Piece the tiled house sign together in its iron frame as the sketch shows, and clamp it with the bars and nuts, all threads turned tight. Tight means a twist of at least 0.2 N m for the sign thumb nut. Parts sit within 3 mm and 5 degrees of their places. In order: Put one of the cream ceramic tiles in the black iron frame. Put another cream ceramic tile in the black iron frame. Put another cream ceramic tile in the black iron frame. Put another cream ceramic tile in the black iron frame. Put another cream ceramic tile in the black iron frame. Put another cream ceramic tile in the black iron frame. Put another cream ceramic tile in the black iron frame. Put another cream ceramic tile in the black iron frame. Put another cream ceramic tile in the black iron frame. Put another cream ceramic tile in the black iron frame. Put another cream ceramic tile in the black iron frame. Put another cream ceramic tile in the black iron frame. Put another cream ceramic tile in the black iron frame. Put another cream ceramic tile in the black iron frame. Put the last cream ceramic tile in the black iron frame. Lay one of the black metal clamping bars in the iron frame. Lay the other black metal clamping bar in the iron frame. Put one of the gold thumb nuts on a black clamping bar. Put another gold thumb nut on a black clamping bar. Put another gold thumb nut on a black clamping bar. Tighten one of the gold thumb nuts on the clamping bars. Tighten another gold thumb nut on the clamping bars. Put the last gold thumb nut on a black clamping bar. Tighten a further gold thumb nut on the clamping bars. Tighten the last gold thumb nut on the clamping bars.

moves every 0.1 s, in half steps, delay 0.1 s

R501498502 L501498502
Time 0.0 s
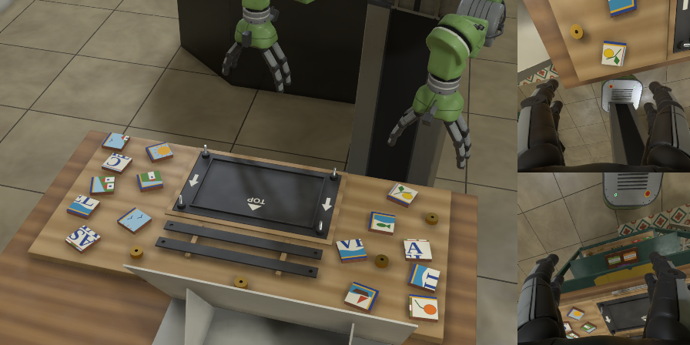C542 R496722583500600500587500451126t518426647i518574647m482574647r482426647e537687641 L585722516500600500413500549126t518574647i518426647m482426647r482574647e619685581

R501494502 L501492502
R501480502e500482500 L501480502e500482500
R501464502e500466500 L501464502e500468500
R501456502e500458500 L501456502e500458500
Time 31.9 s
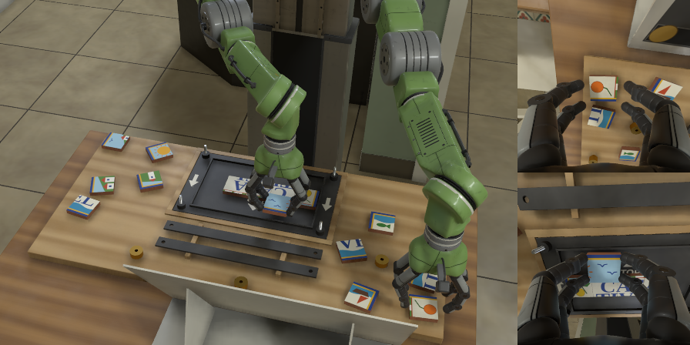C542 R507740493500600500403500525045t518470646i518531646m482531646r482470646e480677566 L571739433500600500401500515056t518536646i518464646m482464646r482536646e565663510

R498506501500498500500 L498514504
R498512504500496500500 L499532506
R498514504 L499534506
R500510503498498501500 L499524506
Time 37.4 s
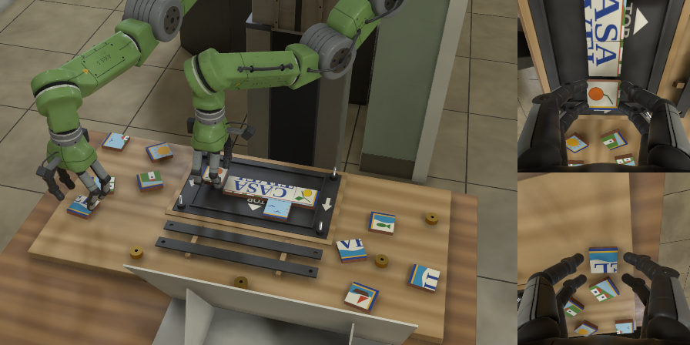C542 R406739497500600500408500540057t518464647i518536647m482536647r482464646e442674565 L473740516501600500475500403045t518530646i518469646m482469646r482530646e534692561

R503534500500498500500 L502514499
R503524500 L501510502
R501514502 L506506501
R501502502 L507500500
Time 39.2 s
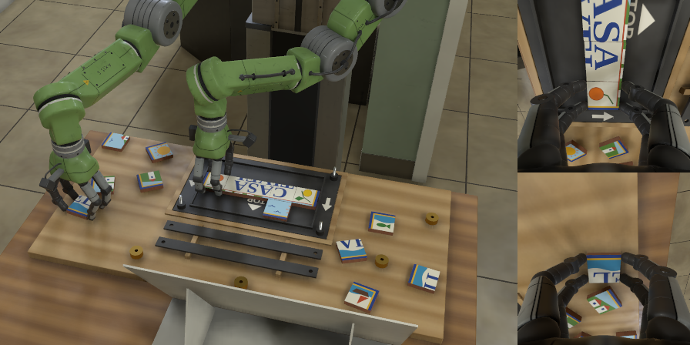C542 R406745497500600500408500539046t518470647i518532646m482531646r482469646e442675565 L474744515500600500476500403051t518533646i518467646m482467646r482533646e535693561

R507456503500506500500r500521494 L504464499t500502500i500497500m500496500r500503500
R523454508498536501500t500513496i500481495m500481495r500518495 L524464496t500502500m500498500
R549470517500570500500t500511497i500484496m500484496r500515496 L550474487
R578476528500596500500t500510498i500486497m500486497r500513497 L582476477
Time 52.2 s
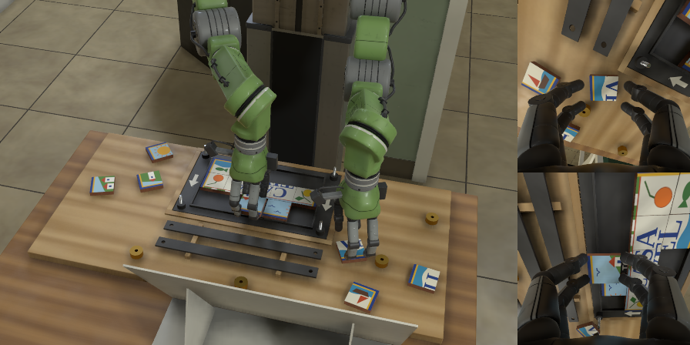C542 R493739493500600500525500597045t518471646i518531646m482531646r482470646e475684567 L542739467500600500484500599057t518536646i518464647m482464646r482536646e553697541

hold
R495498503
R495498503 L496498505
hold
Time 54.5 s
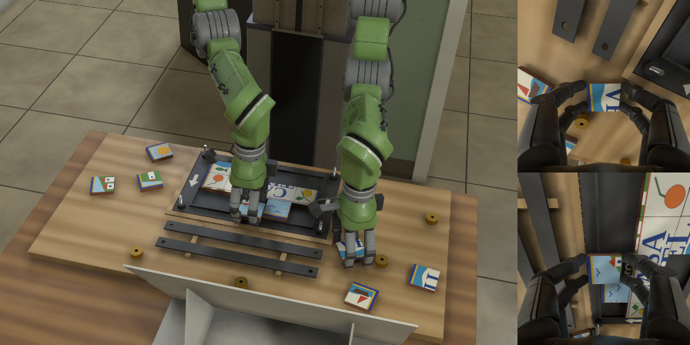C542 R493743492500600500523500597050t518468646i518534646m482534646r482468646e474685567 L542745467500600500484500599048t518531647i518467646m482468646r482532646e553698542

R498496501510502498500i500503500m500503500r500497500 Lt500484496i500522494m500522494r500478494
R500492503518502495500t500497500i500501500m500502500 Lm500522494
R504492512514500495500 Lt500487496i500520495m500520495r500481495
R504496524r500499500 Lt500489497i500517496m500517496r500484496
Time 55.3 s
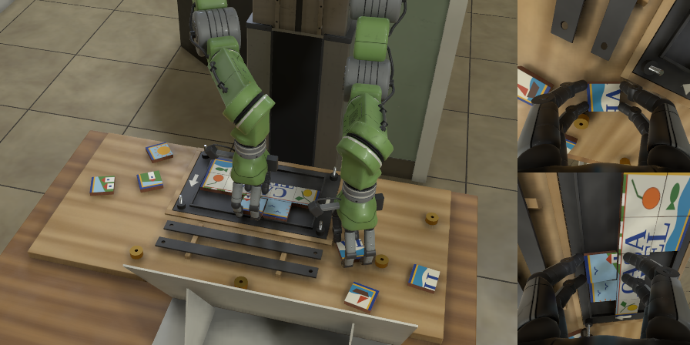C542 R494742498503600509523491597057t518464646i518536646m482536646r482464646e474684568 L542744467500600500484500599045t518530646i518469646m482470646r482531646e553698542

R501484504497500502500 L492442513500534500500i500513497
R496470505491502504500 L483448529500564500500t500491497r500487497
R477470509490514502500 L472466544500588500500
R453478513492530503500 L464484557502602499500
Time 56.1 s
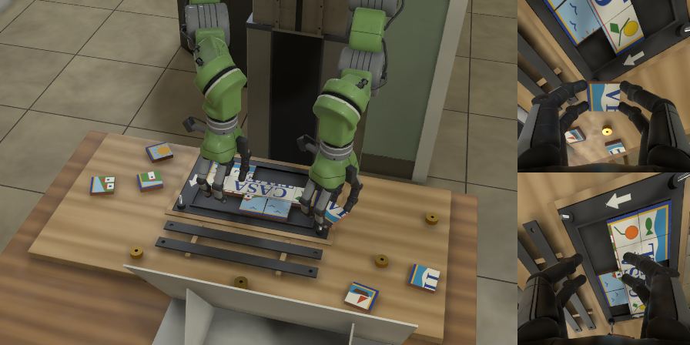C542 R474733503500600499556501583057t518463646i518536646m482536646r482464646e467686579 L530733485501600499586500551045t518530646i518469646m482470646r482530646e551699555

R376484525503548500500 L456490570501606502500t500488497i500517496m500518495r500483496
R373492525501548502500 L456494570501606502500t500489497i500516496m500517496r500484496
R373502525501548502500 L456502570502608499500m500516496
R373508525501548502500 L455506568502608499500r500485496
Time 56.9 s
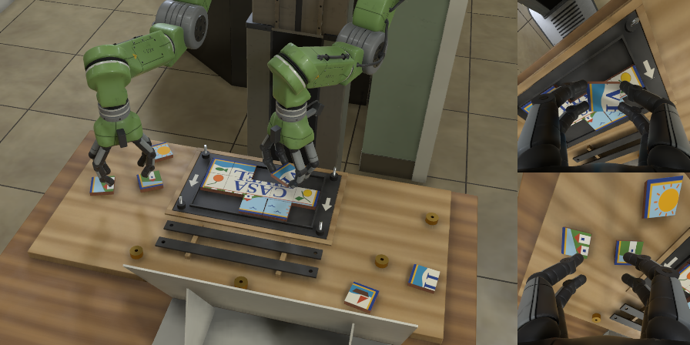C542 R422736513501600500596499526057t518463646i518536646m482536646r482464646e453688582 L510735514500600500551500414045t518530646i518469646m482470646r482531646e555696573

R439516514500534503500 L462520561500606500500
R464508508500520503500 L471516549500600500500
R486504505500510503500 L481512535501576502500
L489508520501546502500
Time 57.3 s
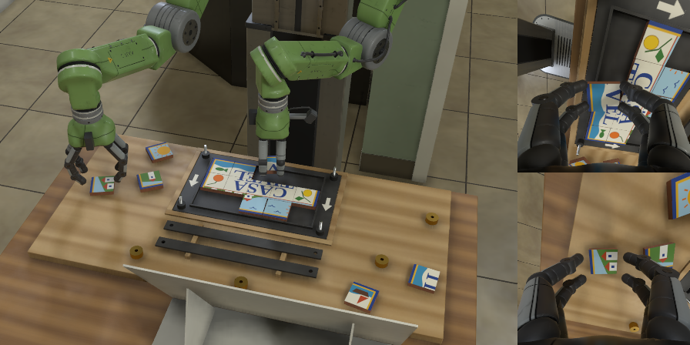C542 R413739514500600500600500509057t518463646i518536646m482536646r482464646e450689581 L504739525501600500484500401045t518530646i518469646m482470646r482531646e557696577

L497502509501520502500
hold
hold
hold
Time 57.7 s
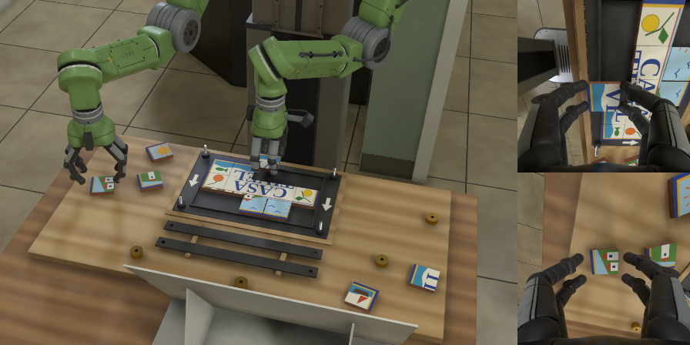C542 R413739514500600500600500509057t518463646i518536646m482536646r482464646e450689581 L503739526500600500475500403045t518530646i518469646m482470646r482531646e557696577

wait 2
R503498500 L503500500
hold
R504498502
hold
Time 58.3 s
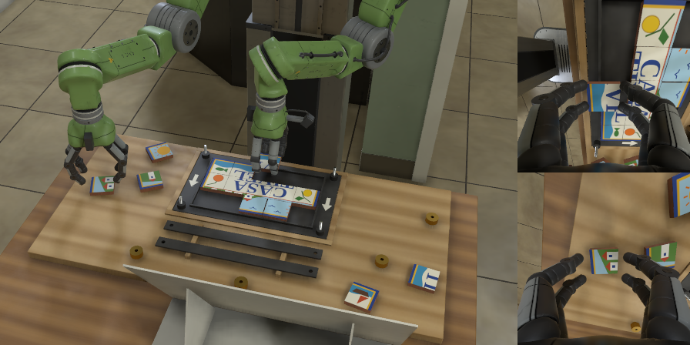C542 R413739514500600500600500509057t518463646i518536646m482536646r482464646e450689581 L503740526500600500475500403045t518530646i518469646m482470646r482531646e558696577

R501498502
R501500502
R501516502 L502500499500502500500
R504530502 L502504499500504500500
R504534502 L503512500
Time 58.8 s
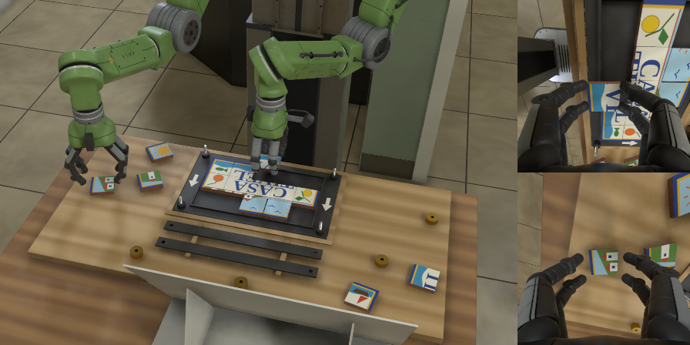C542 R413741514500600500600500509057t518463646i518536646m482536646r482464646e450691581 L503740526500600500474500403045t518530646i518469646m482470646r482531646e557696577

R502526503 L501518502498502501500
R501514502 L500514503
L500506503
Ri500500501r500500501 L500502503
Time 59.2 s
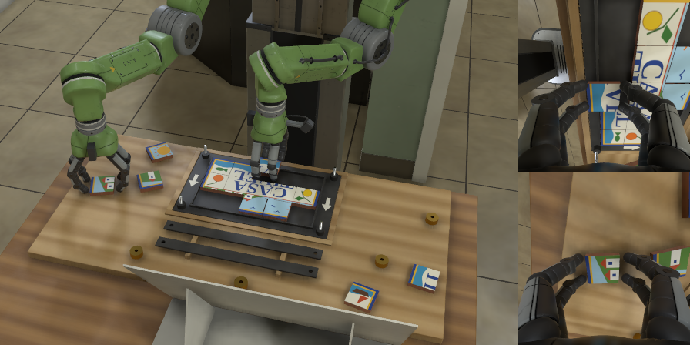C542 R413745514500600500600500509057t518463646i518536646m482536646r482464646e450692582 L503743526500600500473500404045t518530646i518469646m482470646r482531646e558697578

Rm500501501
hold
hold
Rt500505500i500495500m500495500r500505500 Lt500495499i500508499m500508499r500492499
Lt500499500i500501500m500501500r500499500
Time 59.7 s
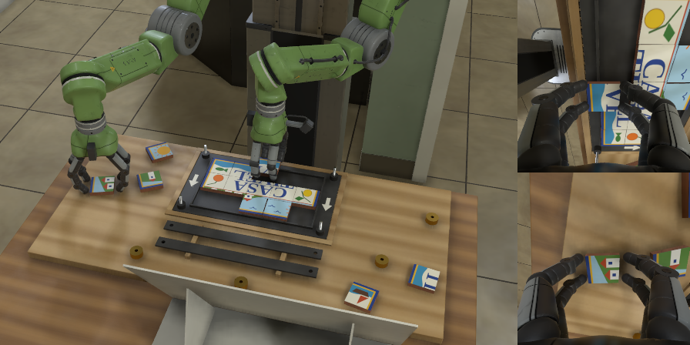C542 R413745514500600500600500509056t518464646i518536647m482536647r482464647e450692582 L503743526500600500473500404045t518530646i518469646m482470646r482531646e558697578

Rr500505500 Lt500501500i500499500m500499500r500501500
Rt500504500i500495500m500495500r500504500 Lt500502500i500498500m500499500r500502500
R500502503500498500500i500494499m500494499r500506499 Lt500502500i500498500m500498500r500502500
Rt500509498i500486497m500486497r500514497 Lt500503500i500498500m500498500r500503500
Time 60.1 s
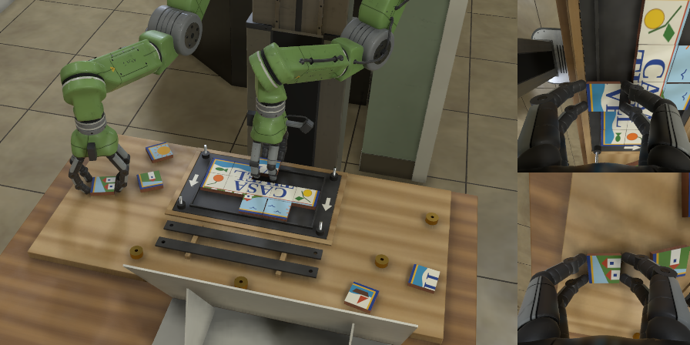C542 R413745514500600500600500509048t518469646i518533647m482532647r482468647e450692582 L503743526500600500473500404050t518532646i518467646m482468646r482533646e558697578

Rt500514496i500478494m500478494r500522494 L501496502490500502500t500503500i500497500m500496500r500503500
R502502503t500515496i500478494m500478494r500522494 L501492502481500504500t500503500i500498500m500497500
Ri500479495 L499494491485500503500
R502498503i500480495m500480494 L496496481
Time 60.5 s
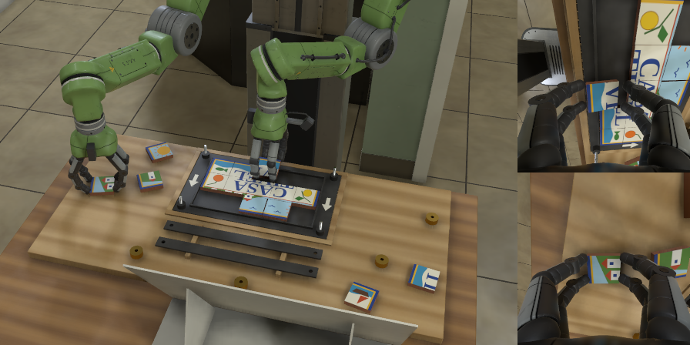C542 R413745514500600499600500509045t518470646i518531646m482530646r482470646e450692582 L503742525498600491473491404055t518535646i518464646m482465646r482535646e560698580

R501478502i500481495m500481495 L494498475t500501500m500499500
R504456499500498500500t500513496r500520494 L495500479
R523456494500484500500 L495500486
R546470490501468502500t500512497i500482496m500482495r500519495 L499496496
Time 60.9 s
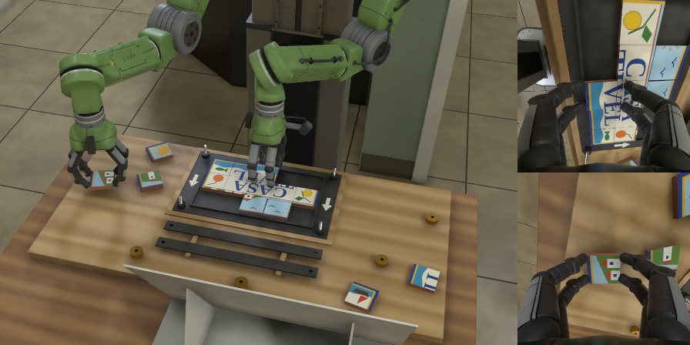C542 R415739514500600499599500514045t518470646i518531646m482530646r482470646e451690582 L501742520498600491473491404057t518536646i518464646m482464646r482536646e557698577

R575472482501454502500 L503482500504500499500
R598470476502448499500t500513497i500481495m500481495r500520495 L506470498509498499500
R611472471502446499500 L519472485509486499500
R619480468500444500500 L536480468509470499500
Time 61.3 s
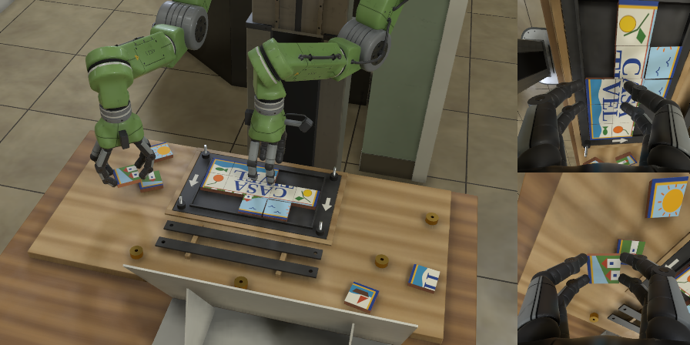C542 R434734509499600500588500548045t518470646i518531646m482530646r482470646e456687581 L503738519499600495477495403057t518536646i518464646m482464646r482536646e555696575

R624490467499444498500 L558482447509460499500
R624498467500444497500 L576478430506454498500
R625506469500446497500t500512497i500482495m500482495r500519495 L589476418502452499500
R622510469499446498500 L595478412500452500500
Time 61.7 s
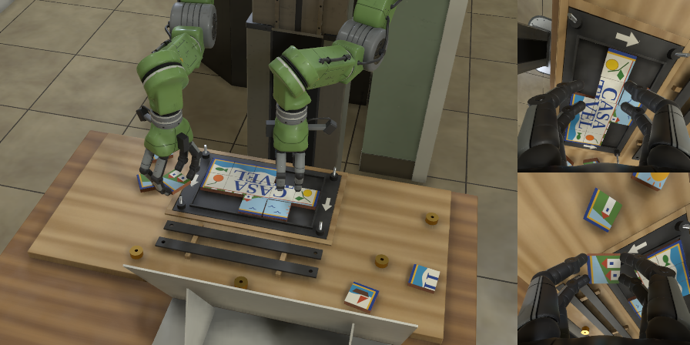C542 R460733502499600501561500579045t518470646i518531646m482530646r482470646e463686577 L518733505500600500509500400057t518536646i518464646m482464646r482536646e554694569

R607506472499446498500e519502485 L596484411500452500500e500480451
R589504477499448498500 L598486410499452498500
R562520484499460498500 L598492410498450497500
R534536493499476498500 L596500411498450497500
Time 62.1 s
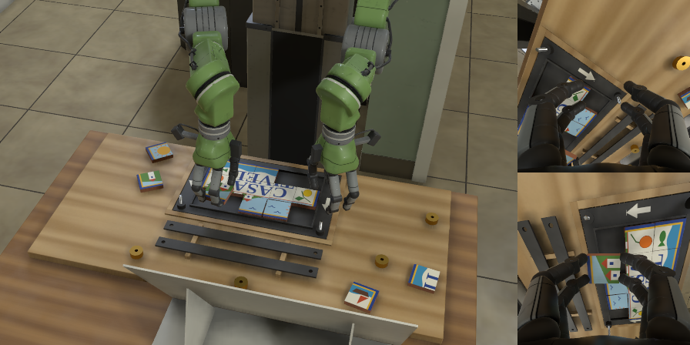C542 R479736496499600500529500596045t518470646i518531646m482530646r482470646e469686572 L538731485499600501543501410057t518536646i518464646m482464646r482536646e554690557

R513528498499490498500 L596508411499452498500
L596512411499452498500
L598518410498452497500
L596520411496452498500
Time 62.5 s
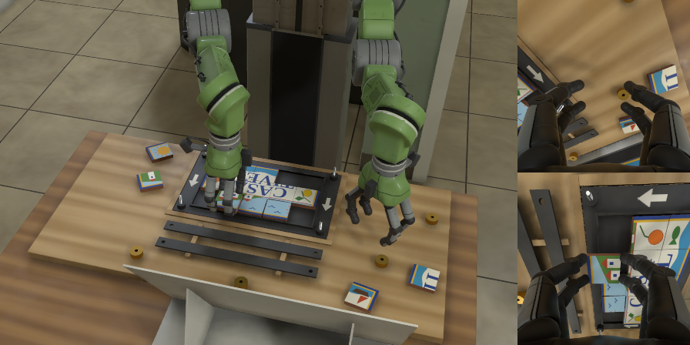C542 R481739496500600500525500597045t518470646i518531646m482530646r482470646e470687572 L559734466499600502572502431057t518536646i518464646m482464646r482536646e559688541

L584520422496452498500
L567518436496452498500
L546512458496464498500
L524506476496478498500
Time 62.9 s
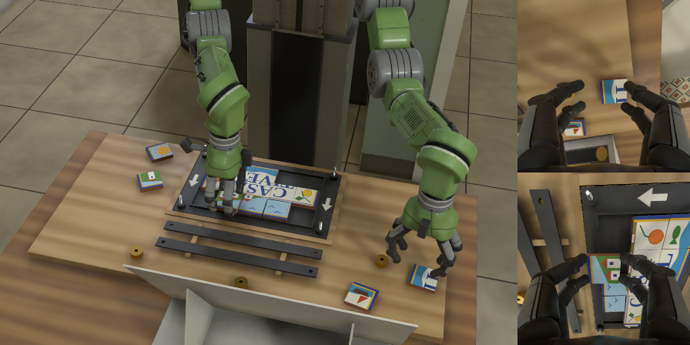C542 R481739496500600500525500597045t518470646i518531646m482530646r482470646e470687572 L574738452499600501590501457057t518536646i518464646m482464646r482536646e565684528

L509502491
hold
hold
hold
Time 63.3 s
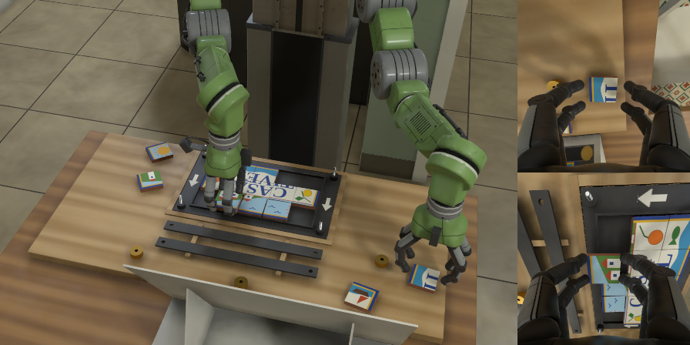C542 R481739496500600500525500597045t518470646i518531646m482530646r482470646e470687572 L575739451500600500592500461057t518536646i518464646m482464646r482536646e566684527

L498498501500500500500
hold
R497500502
hold
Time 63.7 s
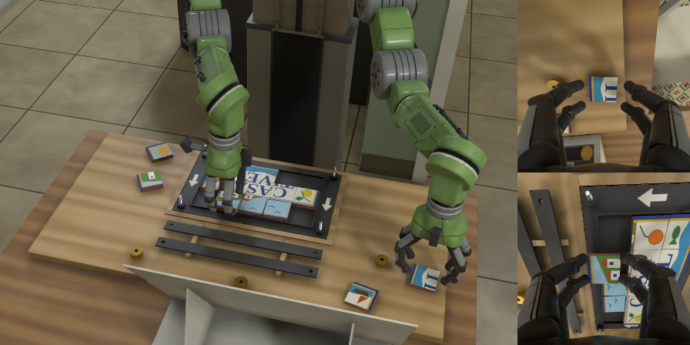C542 R481740496500600500525500597045t518470646i518531646m482530646r482470646e470687572 L575739450500600500592500461057t518536646i518464646m482464646r482536646e566684527

hold
hold
R498502504500498500500 L498514501
R497508502500496500500 L497532502
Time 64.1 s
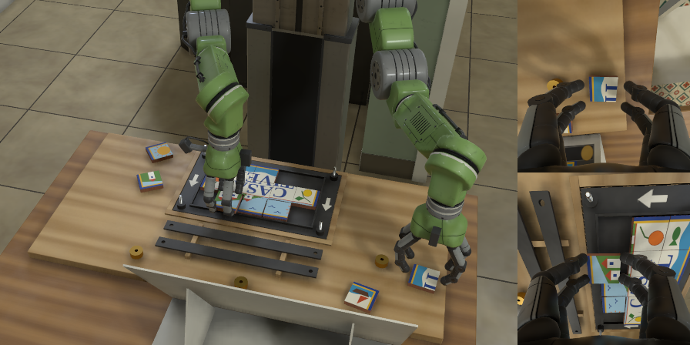C542 R480740496500600500525500597045t518470646i518531646m482530646r482470646e470687572 L575740450500600500592500460057t518536646i518464646m482464646r482536646e566684527

R497514502 L497534502
R500518503 L498526504
R500512503 L498512504
R502504503
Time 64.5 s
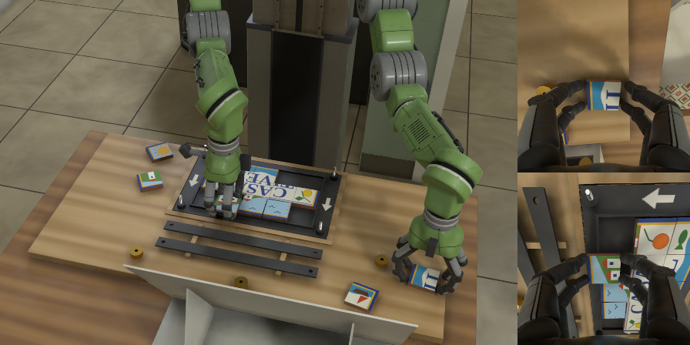C542 R480743496500600500523500597045t518470646i518531646m482530646r482470646e470688572 L575745450500600500592500461056t518536646i518464646m482464646r482536646e565685527

R501502502
L500502503i500499501r500501501
Lm500499501
hold
Rt500510498i500486497m500486497r500514497 Lt500497500i500502500m500503500r500498500
R500502503500498500500t500503499i500495499m500495499r500505499 Lt500495500i500505500m500505500r500495500
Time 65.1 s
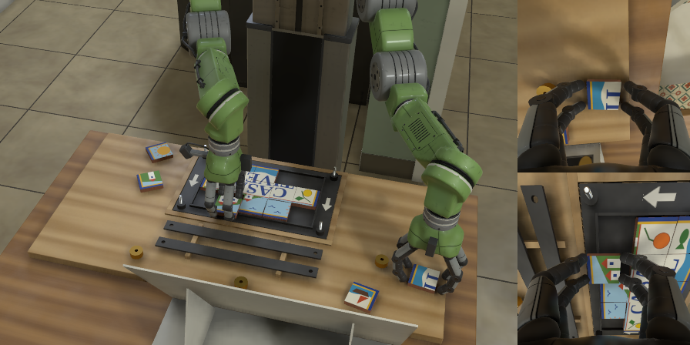C542 R481743496500600500523500597045t518470646i518531646m482530646r482470646e470688572 L575745450500600500592500461056t518536646i518464647m482464647r482536647e565685527

Rt500499500i500501500m500501500r500499500
Rt500499500i500501500m500501500r500499500 Lt500496500i500505500m500505500r500495500
Rt500498500i500502500m500502500r500498500 Lt500499500i500502500m500502500r500498500
Rt500498500i500502500m500502500r500498500 Lt500493499i500510498m500510498r500491498
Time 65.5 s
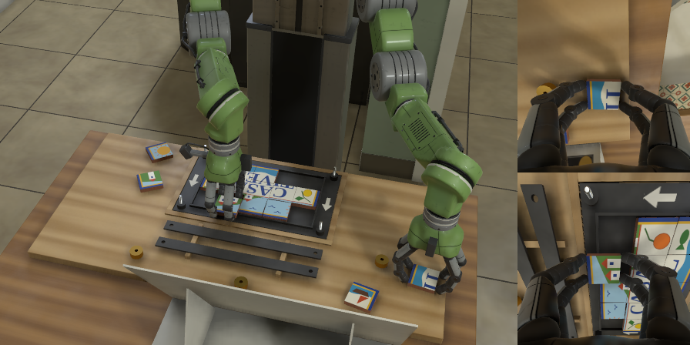C542 R481743496500600500523500597049t518468646i518533646m482532646r482467646e470688572 L575745450500600500592500461049t518531647i518467647m482467647r482533647e565685527

R500500500502500499500t500496500i500503500m500504500r500497500 L501500504t500488497i500518496m500518496r500482496
R499496498510502498500t500497500m500503500 L501478504t500484496i500523494m500523494r500478494
R498492501518500497500 L497456507500502500500m500521494
R502492513515500497500r500498500 L485458518500516500500t500486496i500520495m500519495r500481495
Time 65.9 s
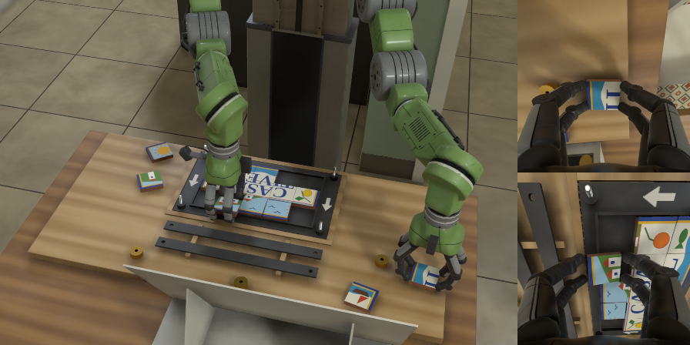C542 R481743496501600507523493597055t518465646i518535646m482535646r482465646e470686568 L575741450500600500592500460045t518530646i518469646m482470646r482530646e565684527

R504496527t500499500m500501500 L470474538500530500500t500488497i500518496m500517496r500483496
R505498531 L452478560500540500500t500489497i500516496m500516496r500484496
R505498528 L437474578500544500500i500515496m500515496r500485496
R502498520 L426474590502546499500
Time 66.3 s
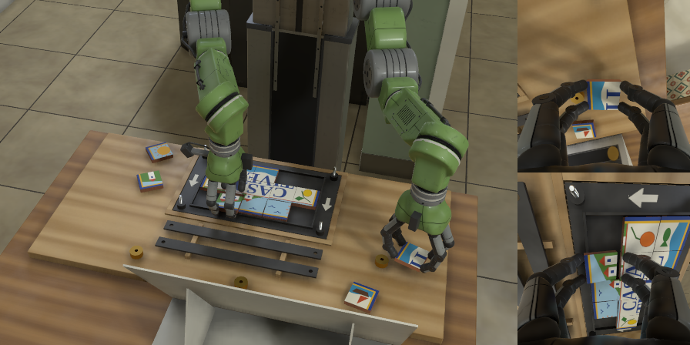C542 R482743501502600510523490597056t518464646i518536646m482536646r482464646e470686571 L566736461500600499578500437045t518530646i518469646m482470646r482530646e561689538

R501496509 L422478594502548499500i500515497m500514497r500486497
R500484503496500501500e500492510 L420482595503548500500e485508542
R495470503490498502500r500501501 L418488596503548500500
R476462512490490502500 L418494599500548500500
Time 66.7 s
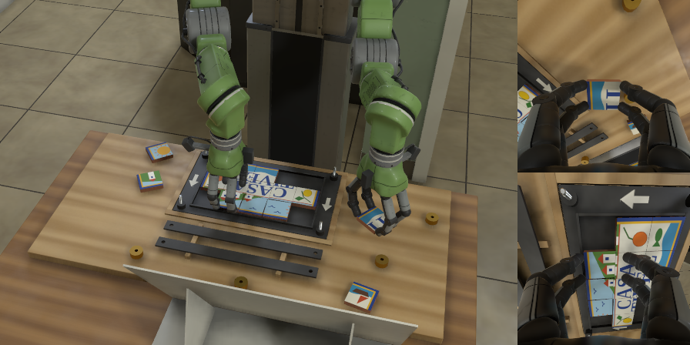C542 R482739502501600506523494597056t518464646i518536646m482536646r482463646e470686574 L550732481500600499552499415045t518530646i518469646m482469646r482530646e557692555

R453462520491478501500i500501501 L417502602501548502500
R421470531493470500500 L418506599503548500500
R395484539496466501500t500500501 L419514598503548500500
R379498543498466501500 L419520598503550500500
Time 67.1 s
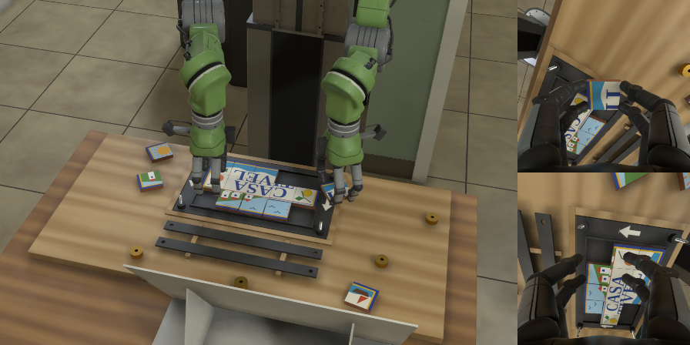C542 R467733507500600500503500600057t518464646i518537647m482536646r482464647e465685583 L533733502501600499520499402045t518530646i518469646m482469646r482530646e557694571

R373508545498464501500 L420524595503550500500
R385518541501464502500 L430524585501548502500
R406526536501466502500 L443522569501546502500
R437522525501474502500 L463516548501534502500
